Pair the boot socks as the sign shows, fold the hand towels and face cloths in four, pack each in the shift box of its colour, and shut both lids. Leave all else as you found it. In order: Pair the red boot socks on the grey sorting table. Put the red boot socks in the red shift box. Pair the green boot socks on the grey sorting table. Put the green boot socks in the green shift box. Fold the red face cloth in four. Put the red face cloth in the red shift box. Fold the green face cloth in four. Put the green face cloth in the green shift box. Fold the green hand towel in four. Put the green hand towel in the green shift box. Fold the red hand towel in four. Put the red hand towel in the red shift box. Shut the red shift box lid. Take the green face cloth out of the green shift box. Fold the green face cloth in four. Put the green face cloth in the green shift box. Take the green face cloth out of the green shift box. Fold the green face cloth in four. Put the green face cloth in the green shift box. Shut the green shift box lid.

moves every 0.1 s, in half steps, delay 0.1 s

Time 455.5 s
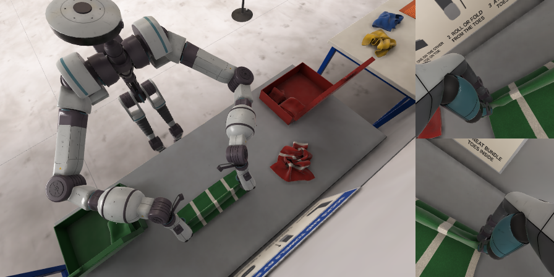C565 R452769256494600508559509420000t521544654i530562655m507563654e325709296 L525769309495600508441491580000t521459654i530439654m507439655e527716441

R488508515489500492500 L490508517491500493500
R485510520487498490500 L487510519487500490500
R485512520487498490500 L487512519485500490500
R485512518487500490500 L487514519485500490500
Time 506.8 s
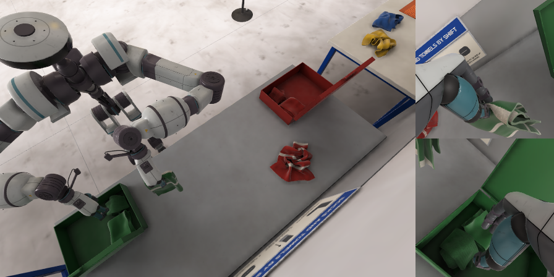C565 R342748279492599507574511434056t521520654i530596655m506596654e208683289 L425707299500600501440500580003t514462654i530441654m506436656e482683401

B495461500
B496460501
B496460501
B495460500
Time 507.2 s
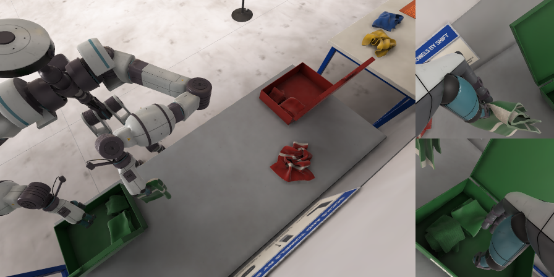C565 R327748271492599507574510434056t521520654i530596655m506596654e193683281 L410707291500600501440500580003t514462654i530441654m506436656e468683393

B495459500
B495458500
B496458501
B496459500
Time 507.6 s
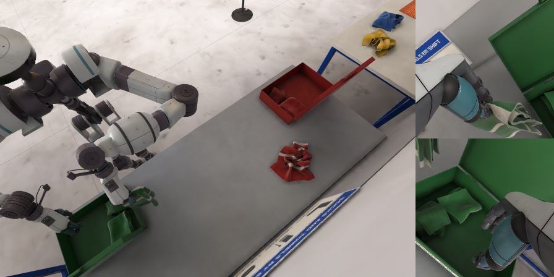C565 R311748262492599507574511434056t521520654i530596655m506596654e178683272 L394707282500600501440500580003t514462654i530441654m506436656e452683384

B495459500
B495459500
B495460501
B496460501
